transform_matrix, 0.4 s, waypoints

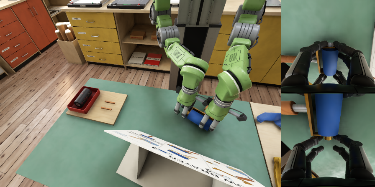R 453 -45 29, -3 1 -100, 88 -47 -3, 26, tips 19 -21 146, 18 22 146, -18 21 146, -18 -21 146. L 511 65 34, 0 -1 -100, 84 -54 0, 13, tips 19 21 146, 18 -8 146, -18 -38 146, -18 35 146. Base. Camera 884 -123 603, -65 -20 -73, -21 97 -8
right matrix: 0.469 0.883 -0.029 0.453 0.883 -0.469 0.009 -0.045 -0.005 -0.030 -1.000 0.029; gripper: 0.026; thumb: 0.019 -0.021 0.146; index: 0.018 0.022 0.146; middle: -0.018 0.021 0.146; ring: -0.018 -0.021 0.146
left matrix: 0.536 0.844 0.002 0.511 0.844 -0.536 -0.005 0.065 -0.003 0.005 -1.000 0.034; gripper: 0.013; thumb: 0.019 0.021 0.146; index: 0.018 -0.008 0.146; middle: -0.018 -0.038 0.146; ring: -0.018 0.035 0.146
base: 0.000 0.000 0.000

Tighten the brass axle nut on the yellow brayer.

right matrix: 0.462 0.877 0.135 0.453 0.887 -0.455 -0.079 -0.045 -0.008 0.156 -0.988 0.030; gripper: 0.027
left matrix: 0.533 0.846 -0.001 0.510 0.846 -0.533 0.000 0.066 0.000 -0.001 -1.000 0.033; gripper: 0.001; thumb: 0.019 -0.007 0.132; index: 0.017 0.030 0.118; middle: -0.019 0.005 0.129; ring: -0.019 -0.010 0.127
